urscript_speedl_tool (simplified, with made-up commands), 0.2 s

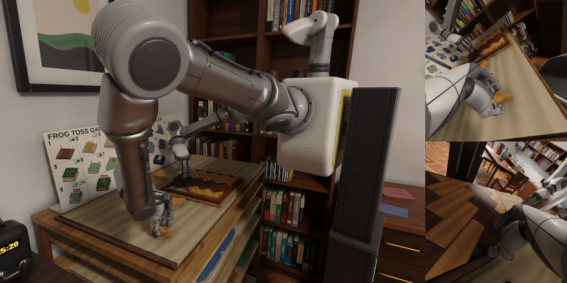R -129 391 1032, 1 100 -3, 33 -3 -94, 39, tips 14 23 134, 26 78 135, 7 78 135, -12 47 60. L -149 407 619, 1 100 3, -22 4 -97, 36, tips 14 -24 134, 26 -77 135, 7 -76 135, -11 -44 71. Base. Camera 449, 0 22 98, 100 -1 0

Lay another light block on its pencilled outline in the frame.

right: speedl(in_tool([0.013, 0.010, 0.003, 0.00, 0.00, 0.00]), a=5)
right: rq_move(195)
right: set_thumb([0.000, 0.005, -0.002])
right: set_index([0.000, 0.000, 0.000])
right: set_middle([0.000, 0.000, 0.000])
right: set_ring([0.000, 0.000, 0.000])
left: speedl(in_tool([-0.002, 0.004, 0.031, 0.00, 0.00, 0.00]), a=5)
left: rq_move(165)
left: set_thumb([0.000, 0.000, 0.000])
left: set_index([0.000, 0.000, 0.000])
left: set_middle([0.000, 0.000, 0.000])
left: set_ring([0.000, 0.000, 0.000])
set_base([0.000, 0.000, 0.00])
